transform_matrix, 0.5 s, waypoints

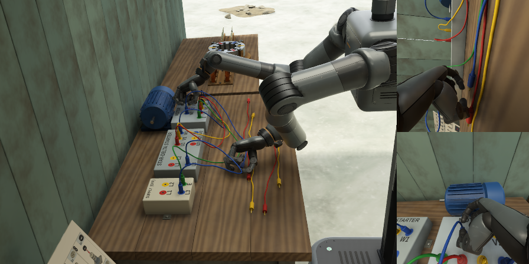R 715 -227 87, 4 65 -76, 97 -22 -14, 4, tips 17 32 107, 25 61 109, 6 44 75, -13 40 67. L 501 155 17, 30 70 -64, -95 22 -21, 10, tips 17 -28 107, 26 -65 109, 6 -44 75, -13 -40 66. Base. Camera 405 1353 814, 15 -87 -47, -99 -12 -10
right matrix: 0.255 0.966 0.038 0.715 0.732 -0.219 0.645 -0.227 0.632 -0.137 -0.763 0.087; gripper: 0.004; thumb: 0.017 0.032 0.107; index: 0.025 0.061 0.109; middle: 0.006 0.044 0.075; ring: -0.013 0.040 0.067
left matrix: 0.008 -0.954 0.300 0.501 -0.676 0.216 0.705 0.155 -0.737 -0.208 -0.643 0.017; gripper: 0.010; thumb: 0.017 -0.028 0.107; index: 0.026 -0.065 0.109; middle: 0.006 -0.044 0.075; ring: -0.013 -0.040 0.066
base: 0.000 0.000 0.000

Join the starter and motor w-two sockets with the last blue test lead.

right thumb: 0.017 0.031 0.108; index: 0.026 0.061 0.109; middle: 0.006 0.044 0.074; ring: -0.013 0.040 0.066
left matrix: 0.008 -0.954 0.300 0.492 -0.676 0.216 0.704 0.109 -0.737 -0.208 -0.643 0.011; thumb: 0.017 -0.028 0.108; index: 0.025 -0.065 0.108; ring: -0.013 -0.040 0.067
